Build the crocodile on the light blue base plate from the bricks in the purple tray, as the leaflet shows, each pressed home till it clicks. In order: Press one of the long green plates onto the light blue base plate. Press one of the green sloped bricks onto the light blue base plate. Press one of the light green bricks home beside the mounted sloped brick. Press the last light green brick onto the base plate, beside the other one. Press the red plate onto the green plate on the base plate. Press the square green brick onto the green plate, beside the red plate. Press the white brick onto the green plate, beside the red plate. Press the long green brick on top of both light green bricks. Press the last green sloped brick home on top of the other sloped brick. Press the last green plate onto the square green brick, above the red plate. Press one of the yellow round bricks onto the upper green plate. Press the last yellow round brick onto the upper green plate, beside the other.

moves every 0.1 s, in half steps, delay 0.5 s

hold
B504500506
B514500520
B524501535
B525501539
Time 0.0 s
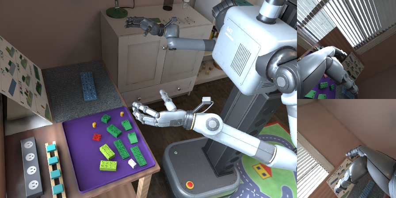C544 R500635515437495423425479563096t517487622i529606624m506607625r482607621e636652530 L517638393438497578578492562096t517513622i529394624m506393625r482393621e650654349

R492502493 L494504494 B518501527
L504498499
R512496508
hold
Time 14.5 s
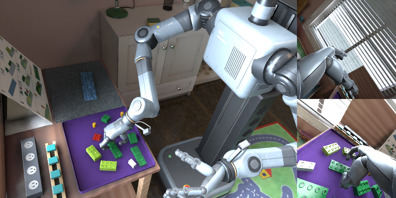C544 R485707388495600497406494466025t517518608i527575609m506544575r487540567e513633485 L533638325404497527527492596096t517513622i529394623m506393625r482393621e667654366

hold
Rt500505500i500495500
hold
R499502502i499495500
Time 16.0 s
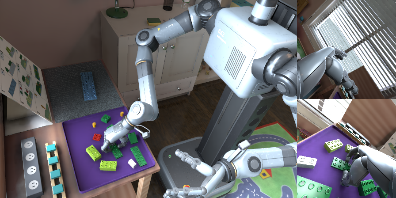C544 R485711388495600497406494466016t517523607i526566609m506544574r487540566e514635485 L533638325404497527527492596096t517513622i529394623m506393625r482393621e667654366

hold
R500500500m500500497r500501498
hold
R500498500
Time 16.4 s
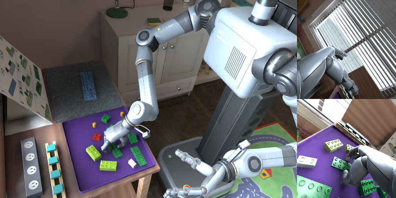C544 R485711388495600497406494466015t517524608i526566609m506544570r487540562e514635485 L533638325404497527527492596096t517513622i529394623m506393625r482393621e667654366

R500494500m500501498r500501499
R498492499
R498490499
R500488500
R502484501
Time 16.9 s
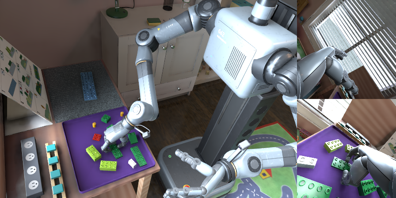C544 R485711388495600497406494466014t517524608i526566609m506544567r487541559e514635485 L533638325404497527527492596096t517513622i529394623m506393625r482393621e667654366

R499480502
R497474510
R489472528500502500500
R476474555500504500500e489476551
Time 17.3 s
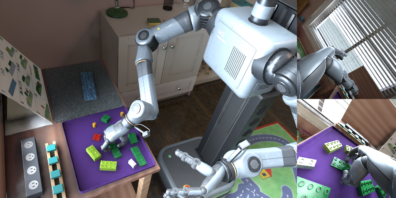C544 R485709388495600497406494466015t517525608i526566609m506545565r487542558e513634485 L533638325404497527527492596096t517513622i529394623m506393625r482393621e667654366

R467476580501506498500e491470571
R462480591501506498500e499470580
R461486594499506497500e505470580
R461488594500506500500e509468576
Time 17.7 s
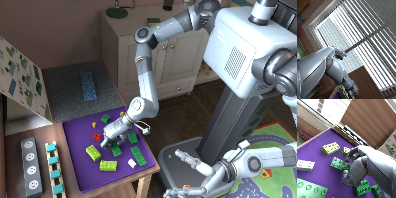C544 R485705389495600497406494466015t517525608i526566609m506545565r487542558e512633487 L533638325404497527527492596096t517513622i529394623m506393625r482393621e667654366

R461490594500506500500e514470574
R461492594501506498500e515466568
R460494596501506498500
R460496596
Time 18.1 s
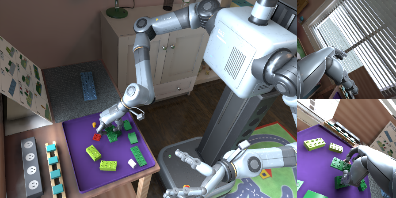C544 R478700405495600498405495470015t517525608i526566609m506545565r487542558e511627501 L533638325404497527527492596096t517513622i529394623m506393625r482393621e667654366

R460496596500506500500
R458496596500506500500e524464550
R458498596501506498500e524464544
R458498596501506498500e525468540
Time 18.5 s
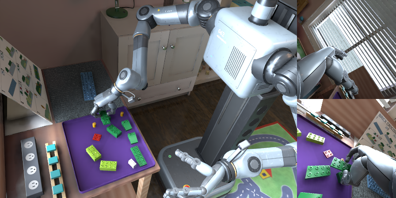C544 R469698425496600497404495474015t517525608i526566609m506545565r487542558e513620517 L533638325404497527528492596096t517513622i529394623m506393625r482393621e667654366

R460500596498506499500e524472535
R460502596498506499500e524474531
R461502594500506500500e518476523
R461502594500506500500e518480521
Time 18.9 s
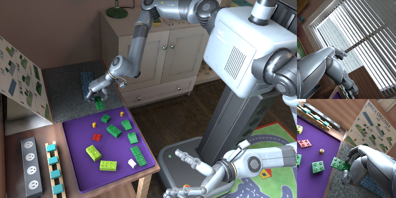C544 R459697446496600497403496478015t517525608i526566609m506545565r487542558e518613530 L533638325404497527528492596096t517513622i529394623m506393625r482393621e667654366

R461506594501506498500
R458508596500506500500
R462514591500506500500
R464516583500506500500
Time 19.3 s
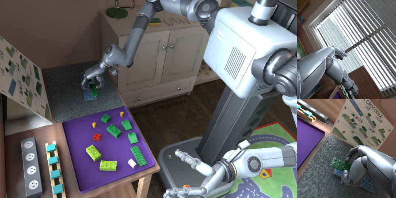C544 R449697470497600497402496483015t517525608i526566609m506545565r487542558e524605539 L533638325404497527527492596096t517513622i529394623m506393625r482393621e667654366

R473522563
R487526532500502500500
R496522511
R497512501
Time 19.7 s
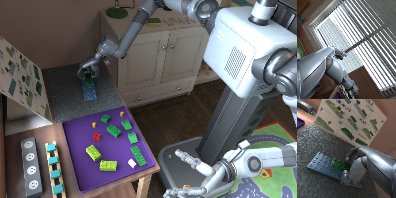C544 R441698488497600497401497486015t517525608i526566609m506545565r487542558e526603542 L533638325404497527527492596096t517513622i529394623m506393625r482393621e667654366

hold
hold
hold
R503504503495496496500
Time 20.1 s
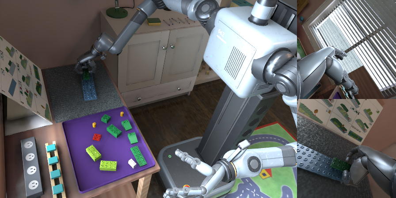C544 R435703502498600497401498489015t517525608i526566609m506545565r487542558e527605542 L533638325404497527527492596096t517513622i529394623m506393625r482393621e667654366

R507506504490494492500
R503508503492496493500
R499510502
R500512500
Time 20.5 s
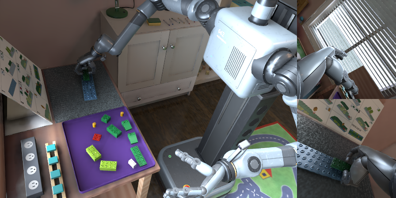C544 R434704502498600497401497489015t517525608i526566609m506545565r487542558e526607541 L533638325404497527527492596096t517513622i529394623m506393625r482393621e667654366

R501510498
R500508500
R499506502
R502506501
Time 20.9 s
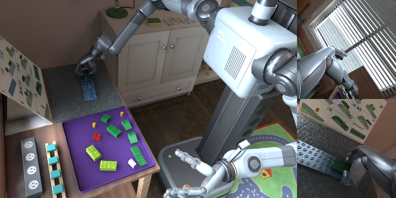C544 R435706503502600492401501487015t517525608i526566609m506545565r487542558e526606540 L533638325404497527527492596096t517513622i529394623m506393625r482393621e667654366

R502508501
R500506500
hold
hold
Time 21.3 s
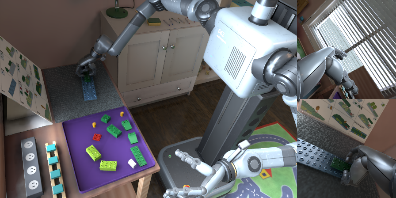C544 R435708503502600492401501487015t517525608i526566609m506545565r487542558e525607540 L533638325404497527527492596096t517513622i529394623m506393625r482393621e667654366

R500504500t501502499i500497499
R503502499t500501500i500499500
Rt500499500i500501500
Rt500498500i500501500
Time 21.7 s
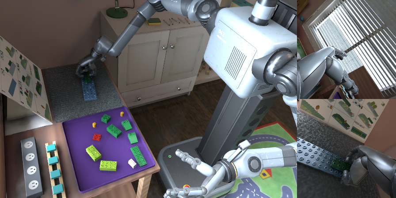C544 R435709503502600492401501487015t517525608i526566609m506545565r487542558e525608540 L534638325404497527527492596096t517513622i529394623m506393625r482393621e667654366

R500502500t500497500i500502500
Rt500497500i500503500
Rt500494500i501507500m500500502r500500501
R500498500t500496500m500499505r500499504
R500492500m500499507r500499505
R500484500i500501500m500499507r500499505
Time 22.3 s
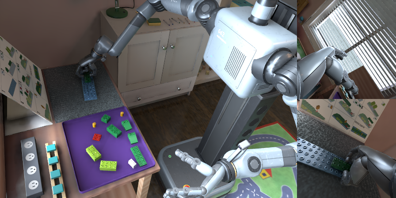C544 R436709502502600492401501487016t517523608i526567609m506545565r487542558e525608540 L533638325404497527527492596096t517513622i529394623m506393625r482393621e667654366

R500482500m500500505r500499505
R500486500
hold
R500498500m500500501
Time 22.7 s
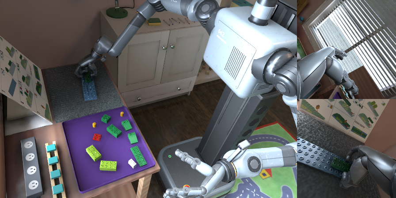C544 R436709503502600492401501487024t517518608i526574609m506544568r487541561e525608540 L533638325404497527527492596096t517513622i529394623m506393625r482393621e667654366

hold
hold
R500498500502502501500t500506500i499494500
R500498500504504501500t500511500i499489500
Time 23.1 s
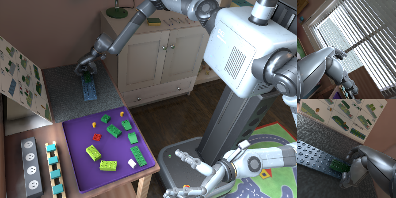C544 R436706502502600492401501487024t517518608i526574609m506544574r487540566e526606540 L533638325404497527527492596096t517513622i529394623m506393625r482393621e667654366

R500500500504504501500t500511500i499488500
R500502500504502501500t500508500i499495500
R500502500504502501500t500505500i499495500
R500502500506504502500t501504500
Rt501495499i500497499
R501500498504504501500t501502497i499491496m500500498r500500498
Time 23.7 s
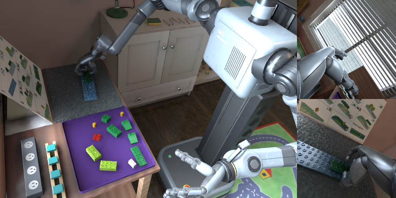C544 R435705503502600493401501488017t517523608i526569609m506544575r487540566e526606541 L533638325404497527527492596096t517513622i529394623m506393625r482393621e667654366

R501500498504504499500t500501500i500499500m500500501r500500501e497498497
R501502498504502499500t499502501m500500501r500500501e492494493
Rt499502501m500500501r500500501e497498497
R500504500
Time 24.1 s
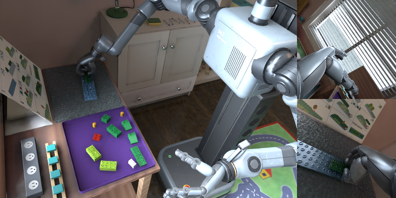C544 R435706503500600497400500491003t517532608i525560609m506544575r487540566e526607541 L533638325404497527527492596096t517513622i529394623m506393625r482393621e667654366

R501512503
R501518503
R504522501
R505528504i500501501
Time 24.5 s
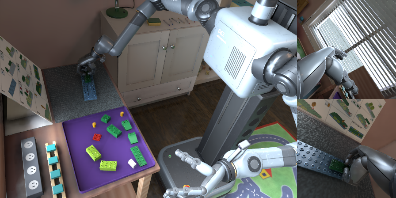C544 R435706502500600500400500493003t517532608i525558609m506544575r487540567e525606540 L533638325404497527527492596096t517513622i529394623m506393625r482393621e667654367

R505534504
R505540504t500499502i500501502
R505540504t500500501i500500501
R507542504t501503501i500498501m500500498r500500498
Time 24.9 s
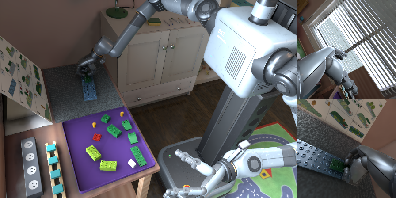C544 R435707503500600500400500493001t517534607i525558608m506544575r487540567e525608540 L534638325404497527527492596096t517513622i529394623m506393625r482393621e667654366

R507544504t501506500i500496500m500500497r500500497
Rt501509498i499493498m500500497r500500497
Rt501509499m500500497r500500497
R504540506t501506500i500496500m500500497r500500497
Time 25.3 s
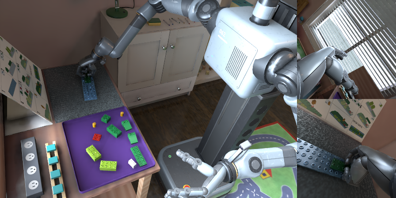C544 R435708503499600499400499493001t517534605i525558607m506544575r487540567e525610539 L534638325404497527527492596096t517513622i529394623m506393625r482393621e667654367

Ri500499503m500500497r500500497
R507534504t500499503i500501504m500500497r500500497
R505512504503500499500t499498503m500500497r500500497
R504484501500500500500t499497504i500502505m500500497
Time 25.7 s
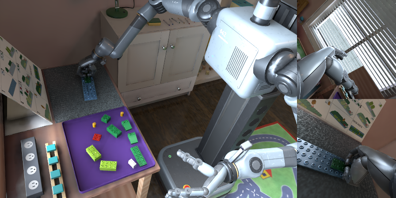C544 R435709502498600499400498493000t518539603i525554604m506544572r487540564e525611539 L535638325404497527527492596096t517513622i529394623m506393625r482393621e667654367

R501470503t499496503i500503504m500500497r500501498 L495500503
R500464500t499495503i500505503m500500507r500500507
R501476496t500495502m500500509r500500508
Rm500500507
